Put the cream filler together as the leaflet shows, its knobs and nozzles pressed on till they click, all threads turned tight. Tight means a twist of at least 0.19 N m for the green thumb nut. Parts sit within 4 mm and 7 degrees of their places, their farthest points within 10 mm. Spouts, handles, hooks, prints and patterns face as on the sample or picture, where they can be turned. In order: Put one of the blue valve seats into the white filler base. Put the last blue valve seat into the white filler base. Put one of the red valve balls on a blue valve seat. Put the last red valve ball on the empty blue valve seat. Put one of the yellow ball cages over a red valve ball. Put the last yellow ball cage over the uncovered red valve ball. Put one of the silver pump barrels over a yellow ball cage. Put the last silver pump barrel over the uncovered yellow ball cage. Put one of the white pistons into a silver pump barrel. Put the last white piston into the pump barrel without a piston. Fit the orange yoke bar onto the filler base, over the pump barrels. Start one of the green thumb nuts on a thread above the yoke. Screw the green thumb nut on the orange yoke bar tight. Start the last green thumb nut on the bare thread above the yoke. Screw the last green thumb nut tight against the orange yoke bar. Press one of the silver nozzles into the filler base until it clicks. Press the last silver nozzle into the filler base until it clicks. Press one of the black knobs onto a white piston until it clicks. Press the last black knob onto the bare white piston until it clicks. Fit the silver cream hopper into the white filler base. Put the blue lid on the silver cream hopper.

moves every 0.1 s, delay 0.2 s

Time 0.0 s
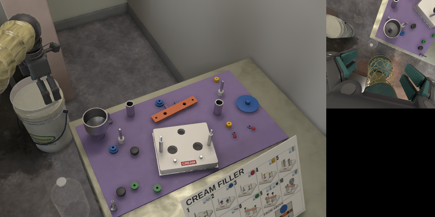C551 R408701436500600501554501416112e419604323

hold
B504500505
B513500518
B525501534
R501502504 B535502549
B543502559
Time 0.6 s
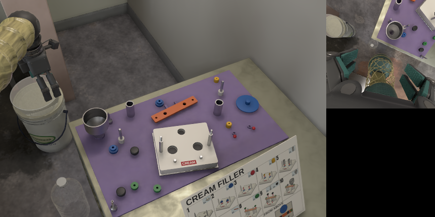C551 R406700441500600501557501418112e421604326

B548503564
B549503567
B546503562
B539502552
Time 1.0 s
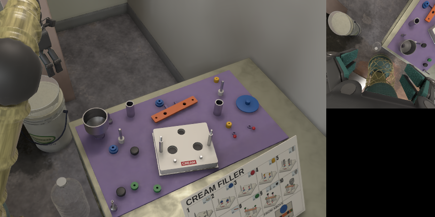C551 R400701468500600501571501430112e434604355

B530501539
B518501524
R500499498
R500499497
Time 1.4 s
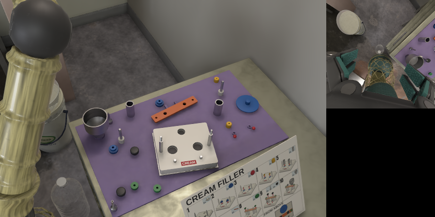C551 R391701488500600500581500441112e441604384

hold
hold
hold
hold
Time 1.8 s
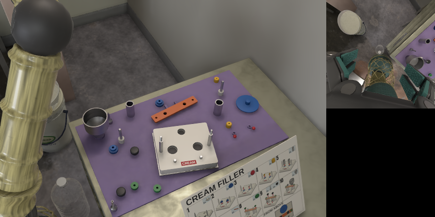C551 R391701489500600501581501441112e442604387

hold
hold
hold
R504503495
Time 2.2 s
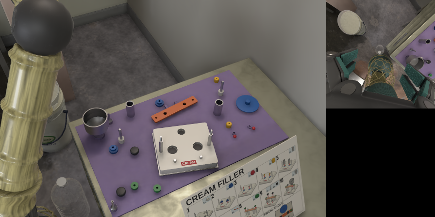C551 R391701489499600501581501441112e442604387

R511507489500501500500
R520513481500502500500
R528518474500503500460e520500479
R532521469500503500460e524501475
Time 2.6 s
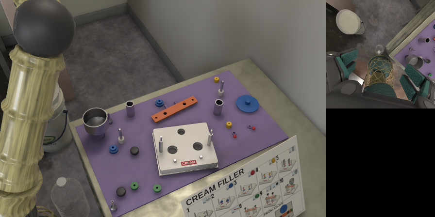C551 R394703486499600501580501440112e444604385

R533522468500503500460e523501474
R533522468500503500460e521502474
R533522468499503500467e521503474
R534522467499503499500e520503474
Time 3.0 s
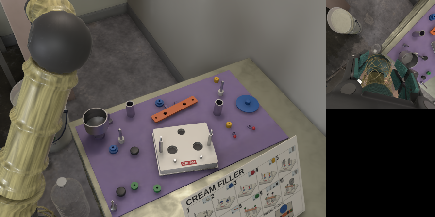C551 R408713472499600501578501437062e453604375

R534523467500503499500e519504474
R533522468500503500500e519505474
R533522468499503500500e519506474
R533522468499503500500e518507474
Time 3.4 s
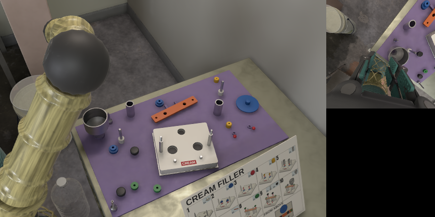C551 R423723458499600501575501434038e462606363

R533523468500503499500e517507473
R533522468500503499500e516508473
R533523468499503499500e516509474
R531526470499503499500
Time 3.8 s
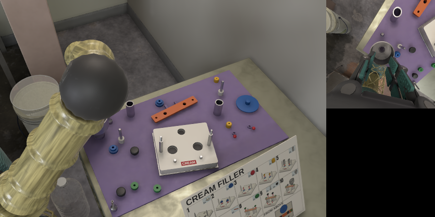C551 R437733444499600501572501430038e471609351

R528529474500502499500
R520536481500502499500e511508501
R513543487e510508518
R507547494e506507533
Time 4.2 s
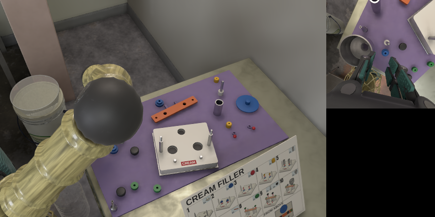C551 R450745432499600501569501428038e478613341

R502544498
R500533500500500500500
R499521500
R500510500
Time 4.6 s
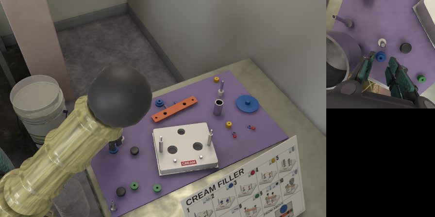C551 R453765429500600500568500427038e481617353

hold
hold
hold
hold
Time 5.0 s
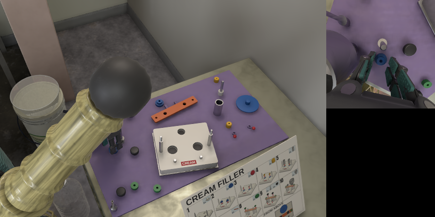C551 R453769429499600500568501427038e481618359

hold
R500505500
R501509500
R501510501e500503510
R500508500e500503509
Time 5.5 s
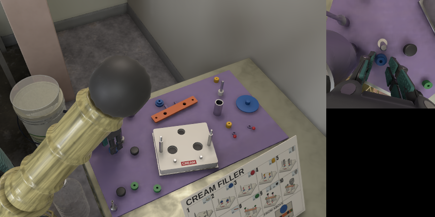C551 R453770429499600501568501427038e481618359

R499505500e500502506
R500502500e500501503
R500501500e500500501
hold
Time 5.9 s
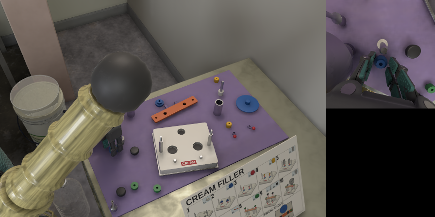C551 R453773430499600500568501427038e481619363

hold
R500499500500500499462
hold
hold
hold
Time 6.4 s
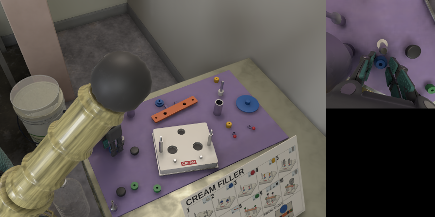C551 R453773430500600501568500427038e480619364

hold
hold
R499499500
R499493500
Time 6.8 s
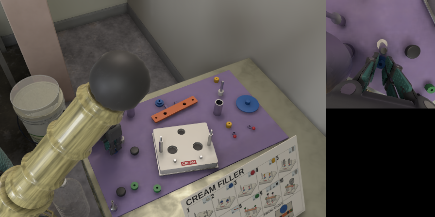C551 R453773430500600501568500427019e480618364

R500484500e504499481
R501470500
R504460500500501501500
R512456500500502500500e503497453
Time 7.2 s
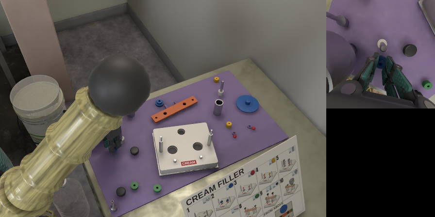C551 R453768429500600500568500427019e481618360

R522459499500504500500e505501454
R533467497499505500500e507504458
R541473497499507500500e508507464
R544477497499508500500
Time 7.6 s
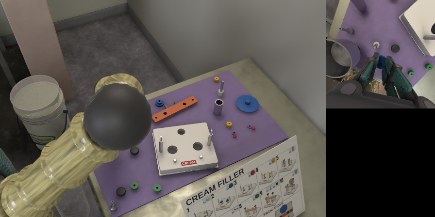C551 R461750429500600501565501424019e482616340

R546479497500508500500
R547480497500507499500e505507477
R548481497500507499500e505507481
R549486497499508499500e505507487
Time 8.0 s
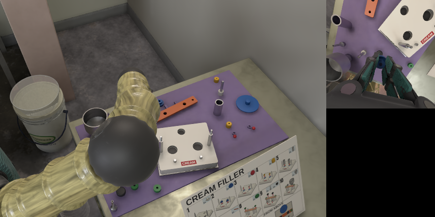C551 R480740427499600501556502417019e485620325

R549492497499508499500e507508491
R544502497500508499500e508509497
R538513497500507499500e510509503
R524528498e511509510
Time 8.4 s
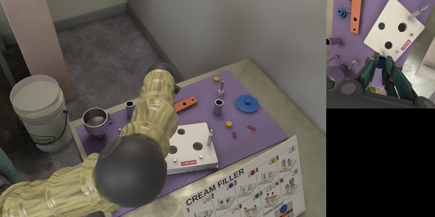C551 R501735426499600501546501411019e488624318

R510541500e513510516
R503547501500501499500e513511520
R501545500e512511520
R499534499e509509515
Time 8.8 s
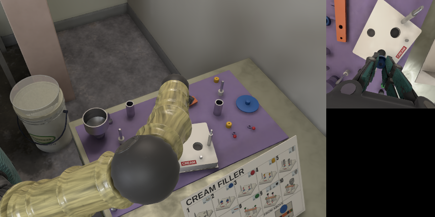C551 R510749425500600500542501409019e493628322

R499521500
R499511500
R499505500
hold
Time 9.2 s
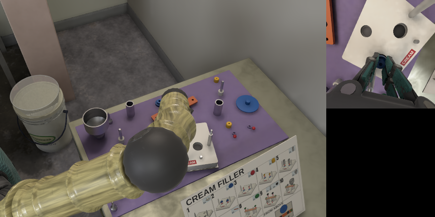C551 R510762425500600500541500409019e497632329

hold
hold
R500500499
R500501499
R500502499
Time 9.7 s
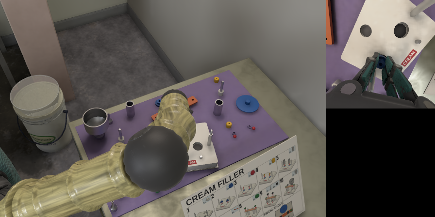C551 R510763425500600501541501409019e498632329

R500503500
R500504500
R499506500
R499507500
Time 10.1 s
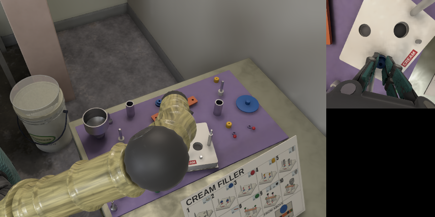C551 R510764425500600501541501409019e498632330

R500507500
R500505501
hold
hold
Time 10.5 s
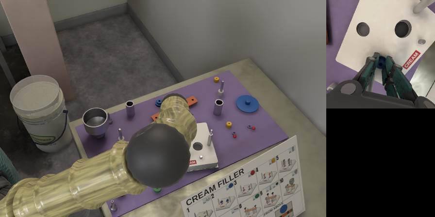C551 R510767424500600500541500409019e499633331

hold
R499500500500500500511
hold
hold
R500500500
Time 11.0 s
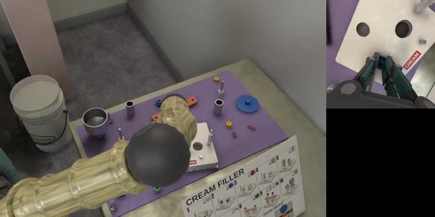C551 R510767425500600501541501409019e499633332

R500497501
R500490502e500500495
R498484510500502500500e497497500
R495480522500504500500e494493513
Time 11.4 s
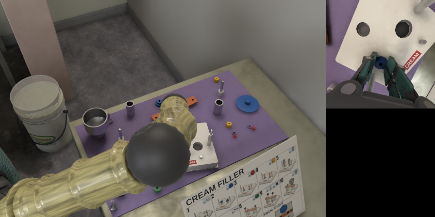C551 R510767425500600501541501409030e498633332

R492484535500506500508e493491529
R490493545500507500500e494494543
R489501549500508500500e495498551
R489504551500509500500e494501552
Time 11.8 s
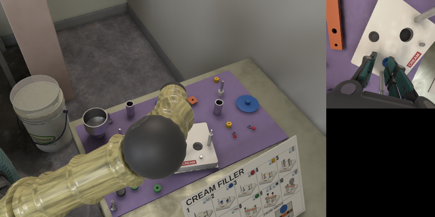C551 R508760434500600501536501407031e496630337

R489505551501509500500e493503551
R489506551501509500500e492505550
R489507550501508500500e491507549
R489508550501508500500e490509549
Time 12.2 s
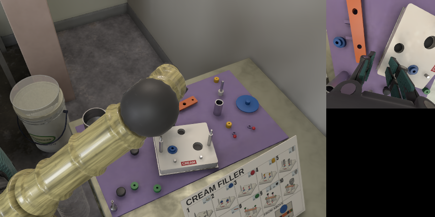C551 R504761455500600500524500403038e494630360

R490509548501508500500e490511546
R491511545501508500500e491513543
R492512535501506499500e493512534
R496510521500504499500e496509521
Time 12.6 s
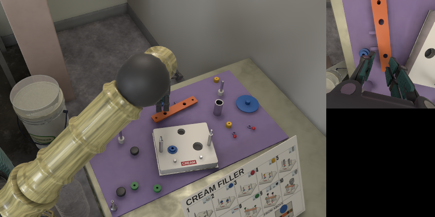C551 R499764477499600500512500401038e489634381

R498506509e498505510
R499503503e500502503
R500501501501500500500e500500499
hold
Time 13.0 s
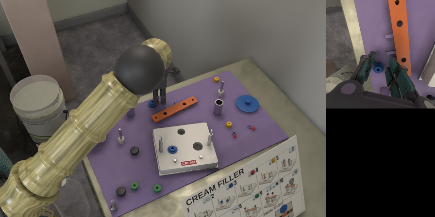C551 R497769487500600500505500400038e487638392

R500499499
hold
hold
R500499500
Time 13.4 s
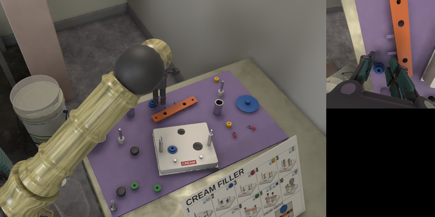C551 R497769488500600501505501400038e487638392

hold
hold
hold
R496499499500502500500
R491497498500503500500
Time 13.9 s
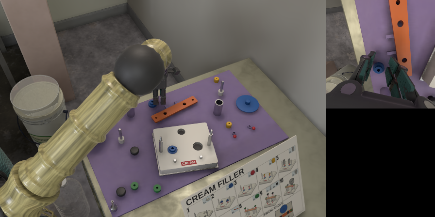C551 R497768488500600501505501400038e487638392

R485497498500505500500
R482499498500506500500
R487501498500504500500
R493503499500502500500
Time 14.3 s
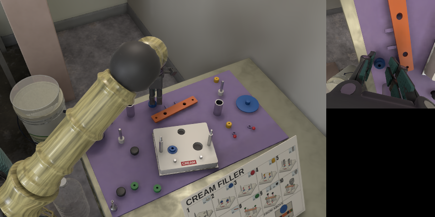C551 R492768487500600501499501400038e485636392

hold
hold
hold
hold
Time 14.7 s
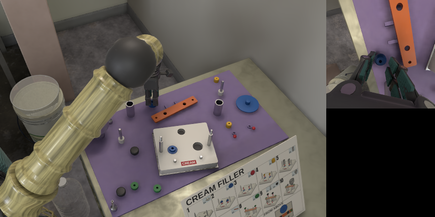C551 R489769487500600501496501400038e482634394

hold
hold
R500501501
hold
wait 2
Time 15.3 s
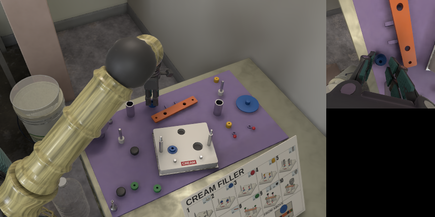C551 R489769487500600501496501400038e483635394

R499503500
R499508500
R499510500
R500508500
R500504500
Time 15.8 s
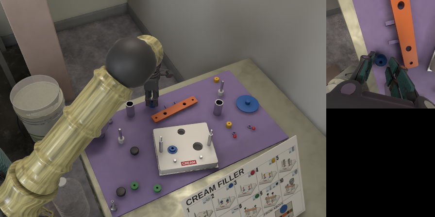C551 R489771487500600501496501400038e483635395

R500502500
R499501500500500500462
hold
hold
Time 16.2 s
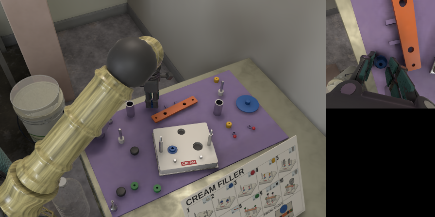C551 R489773487500600501496501400038e483636396

hold
R500499499
R502494498e503498494
R505487494e504495488
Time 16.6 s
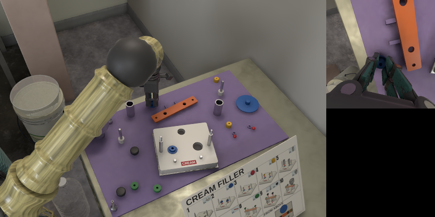C551 R489773487500600501496501400019e483636396

R512481484500501500500e506490477
R520479472e509488467
R527481463500501500500e512489460
R531486459e513492458
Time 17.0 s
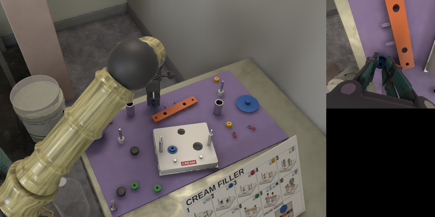C551 R492768483500600501496501400019e484634390

R533490457499501500500e513494457
R533491457499502500500e512496458
R533493456e511498458
R533495456499501500500e511500459
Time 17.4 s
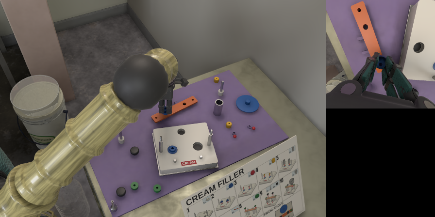C551 R505762466500600501495501400019e490630372

R533498456499501500500e511502460
R534499456499502500500e509503460
R533500457e508504462
R530501461500501499500e507505466
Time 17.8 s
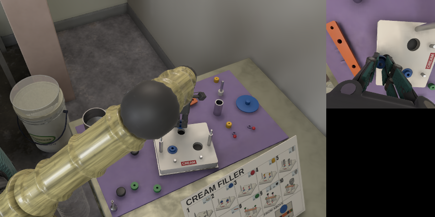C551 R519760447499600501493501400019e495630353

R522504472e505504477
R513506482e504504488
R506505492e502503497
R501503498499501500500e501502501
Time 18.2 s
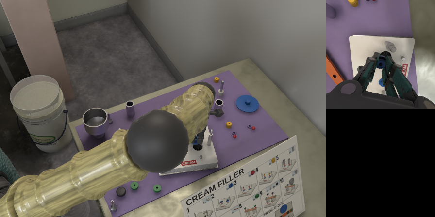C551 R532761430499600502491502400019e498633338

hold
R500500501
hold
hold
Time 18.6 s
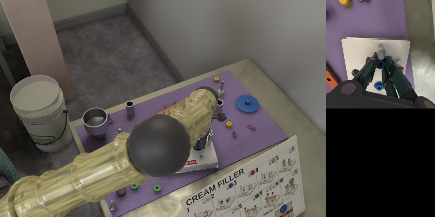C551 R534763428500600500490500400019e499634337

R499502500
R499504500
R499505501
R499506501
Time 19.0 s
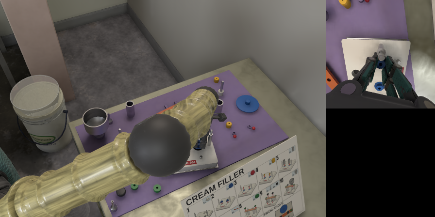C551 R534763428500600500490500400019e499634338

R499507500
R500507500
R500505500
hold
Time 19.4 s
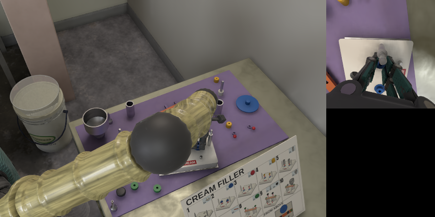C551 R534766428500600500490500400019e500635339

hold
R499500500500500499511
hold
hold
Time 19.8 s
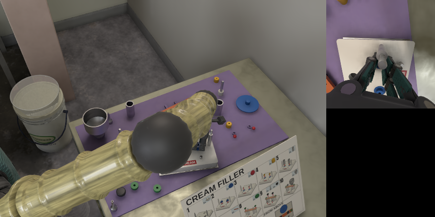C551 R534767428500600501490500400019e500635340

hold
R500499500
R500492500
R500482501e497496491
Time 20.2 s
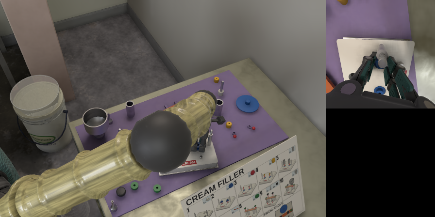C551 R534767428500600501490501400030e500635340

R500467501e493492485
R502456501500501500500e489487483
R508451504500502500500e489487488
R517453508500504501500e492491495
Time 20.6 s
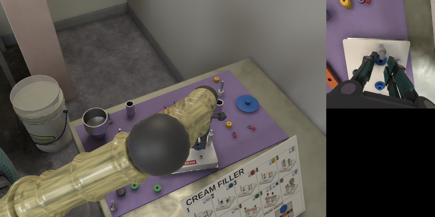C551 R534760428500600501490501400030e498632336

R529465512500507501500e498498506
R539479515500510500500e504504517
R544496517499512500500e510511526
R546508518499512500500e514518532
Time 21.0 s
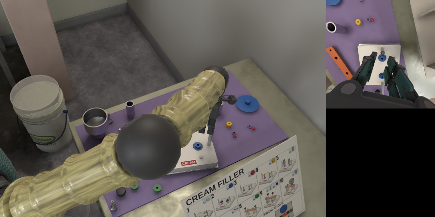C551 R541740431500600501484501401030e495629334

R546520518500512499500e517523534
R544528518500511499500e517526534
R543531517500511499500e518530534
R542532517501511499500
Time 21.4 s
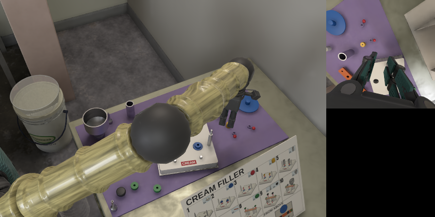C551 R561742439499600500467500406030e501636347

R542532517501511499500
R541532516500511499500
R539532516500510499500
R535531514501509498500
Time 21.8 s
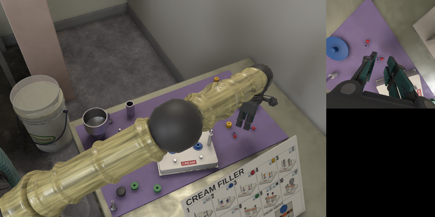C551 R580756446499600500451500413030e508650362

R524525509501506498500
R513517505500503499500
R505507503500502499500
hold
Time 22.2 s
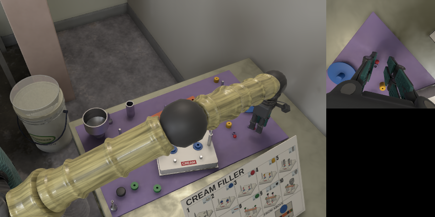C551 R594768451499600500441500420030e513666374

R499500500
hold
hold
hold
